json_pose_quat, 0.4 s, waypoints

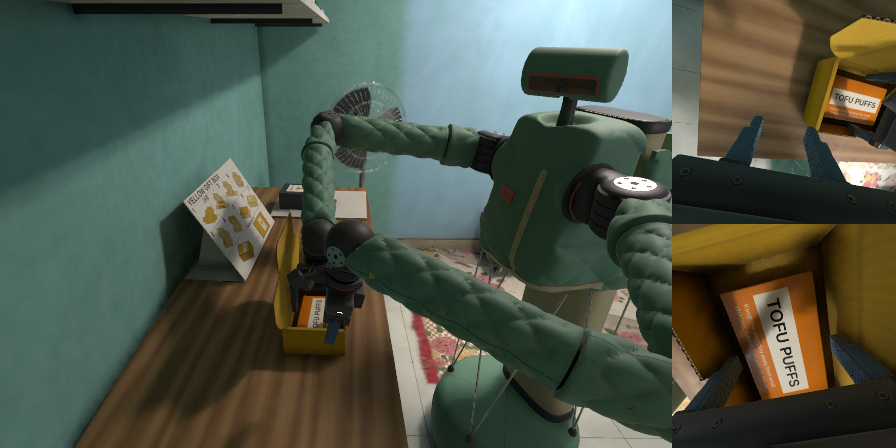R 748 29 49, 3 -2 -100, 94 -35 4, 107. L 772 238 170, 10 -22 -97, -34 -92 17, 50. Base. Camera 939 815 689, -26 -86 -44, -96 29 0
{"right": {"position": [0.748, 0.029, 0.049], "rotation": [0.017, 0.821, 0.570, 0.009], "gripper": 0.107}, "left": {"position": [0.772, 0.238, 0.170], "rotation": [0.100, 0.978, -0.168, 0.068], "gripper": 0.050}, "base": [0.000, 0.000, 0.000]}

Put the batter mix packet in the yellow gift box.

{"right": {"position": [0.728, 0.004, 0.130], "rotation": [0.017, 0.821, 0.571, 0.008]}, "left": {"position": [0.771, 0.239, 0.171]}, "base": [0.000, 0.000, -0.001]}
